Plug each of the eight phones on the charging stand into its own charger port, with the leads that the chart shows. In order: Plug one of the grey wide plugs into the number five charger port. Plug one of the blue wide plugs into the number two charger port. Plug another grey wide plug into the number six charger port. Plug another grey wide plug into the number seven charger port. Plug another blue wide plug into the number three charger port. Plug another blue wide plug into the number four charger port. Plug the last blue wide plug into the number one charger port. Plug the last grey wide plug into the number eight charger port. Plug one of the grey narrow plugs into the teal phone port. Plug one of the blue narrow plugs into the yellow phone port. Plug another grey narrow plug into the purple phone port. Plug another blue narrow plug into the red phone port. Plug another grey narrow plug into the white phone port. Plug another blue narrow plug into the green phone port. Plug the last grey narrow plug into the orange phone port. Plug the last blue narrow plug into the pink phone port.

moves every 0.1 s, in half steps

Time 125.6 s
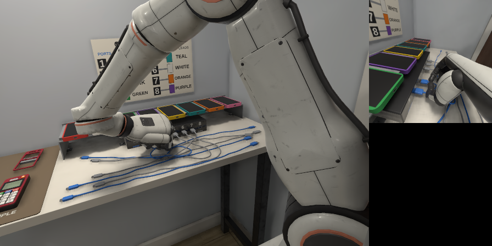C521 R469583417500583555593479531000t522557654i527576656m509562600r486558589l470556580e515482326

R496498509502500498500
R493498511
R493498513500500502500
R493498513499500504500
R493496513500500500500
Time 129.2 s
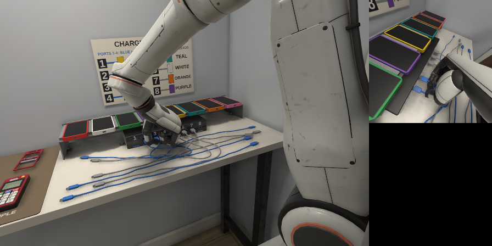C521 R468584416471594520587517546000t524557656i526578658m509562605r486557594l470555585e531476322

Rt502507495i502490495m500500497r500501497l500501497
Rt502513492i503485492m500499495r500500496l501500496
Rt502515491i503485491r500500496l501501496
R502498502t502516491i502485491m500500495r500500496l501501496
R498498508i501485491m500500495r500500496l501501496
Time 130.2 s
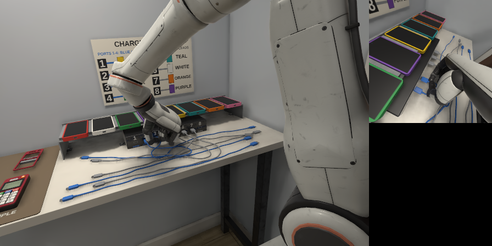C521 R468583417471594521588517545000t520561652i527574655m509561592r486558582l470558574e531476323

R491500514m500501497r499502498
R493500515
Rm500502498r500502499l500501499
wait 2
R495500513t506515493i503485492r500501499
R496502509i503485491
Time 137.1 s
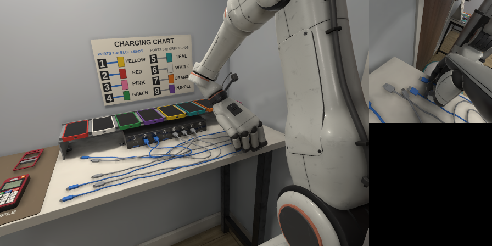C521 R549587409524595520552505415000t525554654i526579656m509561605r486557594l469555585e540478335

Rt499503500i500496501
Rt499503500i500496501
Rt500499500i500501500
Rt501506497i501495497m500501498r500500498l501500498
Rt502513494i502489494m500500495r500500496l501501496
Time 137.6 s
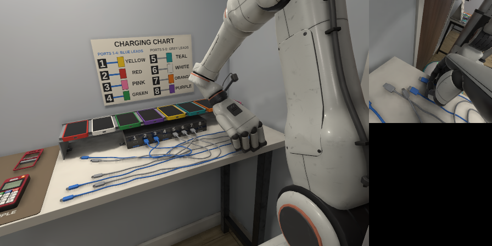C521 R549588409524595520553505415000t525557653i527576654m509562604r486557593l470555584e540478335

Rt502517492i503485492r500500496
Ri503485492m500500495r500500496l501501496
R502500498m500500495r500500496l501501497
R502492498r500500496l501501497
R502484498t502517491i503484491m500500496r499501496l500501497
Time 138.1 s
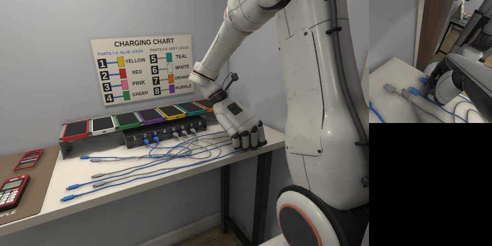C521 R549587409524595520553505415000t525557654i527576656m509562597r486557587l470557578e540478335

R500478500t502514493i503487493m500500496r499501496l500500497
R500474500t501510495i501490495m500500496r500501496l500501497
R500472500t501508496i499492496m500500496r500501496l500501497
R500480498t502508496m500501497l500501497
Rr499502498l500501498
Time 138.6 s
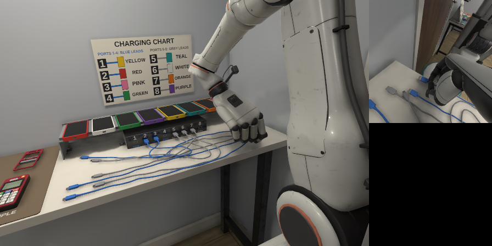C521 R549581409523595520552505415000t523558654i527576657m509562590r486558580l469559573e541477332

Ri501492495m500502498
R502500500r499502499
Rr500502499
hold
hold
R490488510500488500500
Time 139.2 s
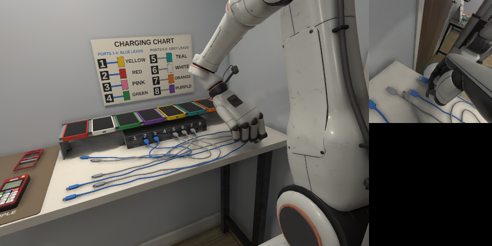C521 R549581409524595520552505415000t523558654i526576657m509564588r486561579l469559572e541477332

R479476522500474502500
R471468528499468504500t503509496i502491495m500500501
R470468532499466506500t503511495i502489494
R470468532499464504500t504513494i503487493
R470468532499464504500t504512494
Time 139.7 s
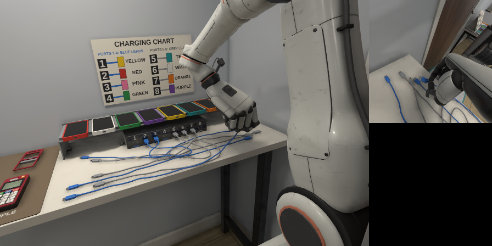C521 R542574416515596524572506431000t522558654i526576657m509564589r486561579l469559572e540477330

R469470528499464504500t503509495i501490494m500500499
R466472525497464503500t502511494i498488493
R463474520497464503500t503513493i500486491
R462478514499464504500t503509495i501490494
R459480509499464504500t502510495i499489494
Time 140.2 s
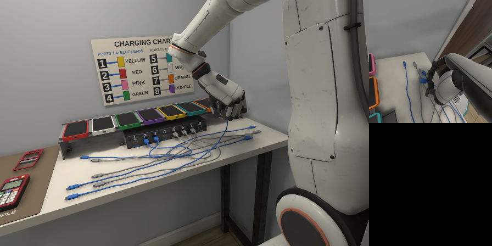C521 R530567424502597524592507463000t524560654i532574657m509564588r486561579l469559572e539476326

R458484503497464503500t502508496i496492495
R453488498497464503500t504507497
R451492491497464503500t504508496i502492495m500500501
R448498484497464503500t504510495i502490494
R446500478497464503500t504512494i502487492
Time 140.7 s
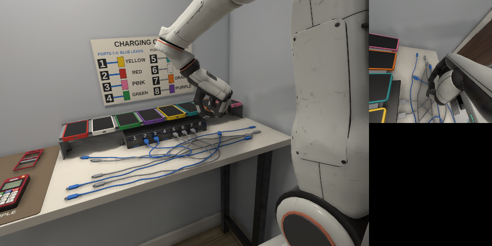C521 R518564423493598520599508492000t522560653i527574657m509564589r486561579l469559572e540475321

R443502473497464503500t505514493i503486491
R439506472496464501500t505516492i500485490
R435512471496464501500
R429522470495464503500t505513493i502487492m500501497r499502498l500501498
R427534471495472503500t505508496i502492495m500501496r500501497
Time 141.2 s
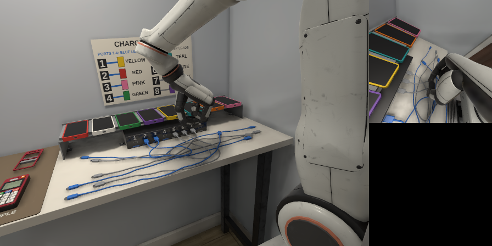C521 R498568415487598511595510529000t521560653i528573656m509564588r486562579l469560571e541474317

R426548473498480502500t503503498i500497497r500501497l499501497
R431558487500488502500t502498500i498501500m500501498r500502498l499501499
R440558501t502498500i499501500m500499504r500499503l501499503
R459540517m500498507r500498505l502497505
R474520525t502500500m500498508r500497506l502497506
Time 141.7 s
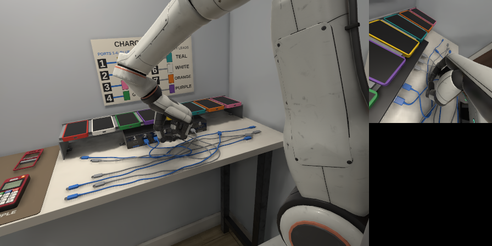C521 R481581413486599509592510538000t523557653i527575657m509564589r486561579l468559572e531476324

R486508526m500499506r500498505l501498504
R494504519l501499503
R498500510m500499502r500500502
R502498502l501500501
Rm500500501l501500501
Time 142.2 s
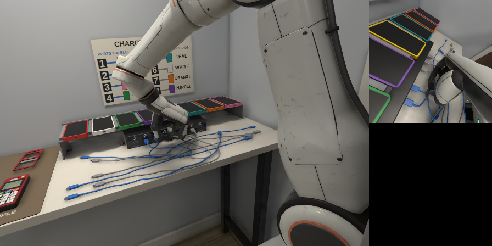C521 R478583417485599508592511538000t523557653i527576657m509562595r486559585l469557577e528478327

Rt501501500i500499499r500499501
hold
R502486498t501498500i500502500m500500503r500499502l500500502
R503472495t501493500i500507500m499499506r499500503l501498503
R507452487t500490501i499510501m499500508r499500503l501497504
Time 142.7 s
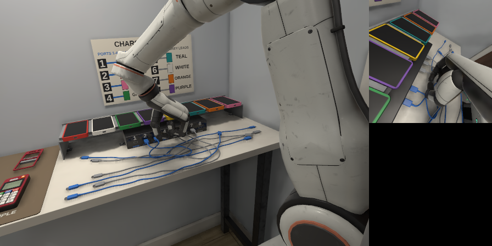C521 R479579417485598509592511538000t524553654i527580656m509562601r486558588l470556580e529477326

R514442483500502500500t500492501m500500506r500500503l501498504
R539444490502510500500t500496501i499504500r500500503
R567454501504518499500t500499500m500500501r500500503l500501502
R585474513506524499500t500501500i499500500r500500503
R593490523507530497500r500499502l500501501
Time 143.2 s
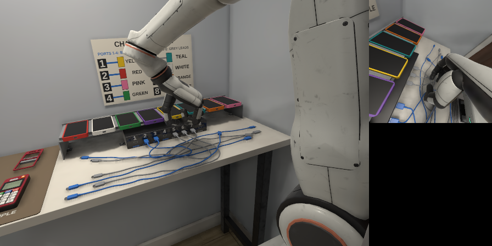C521 R494567417486598515596510525005t524548655i526586657m509562605r486558593l470555584e537475319

R596500528507530495500
R596504530507530495500
R592512529507530495500
R588524530507528495500
R576538525507524495500
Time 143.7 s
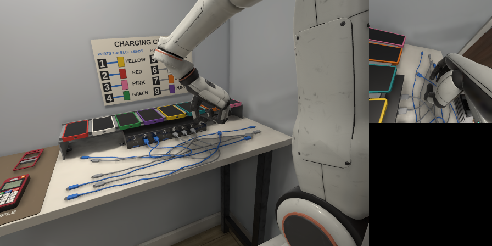C521 R518571425493597524600507500005t524548655i525586657m509562605r486557594l470555584e540475320

R563546522505518495500
R542544515503512495500
R526536510503506497500
R513520505
hold
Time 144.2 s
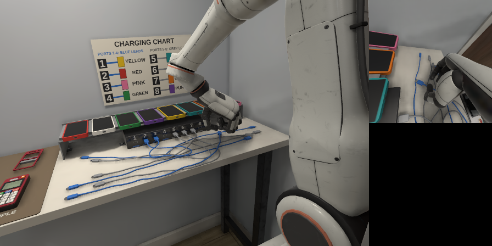C521 R527580428497596526600505492005t524548655i525586657m509562605r486557594l470555584e539475325

hold
hold
R496524507500504500500
R495546515500508500500
R495546515
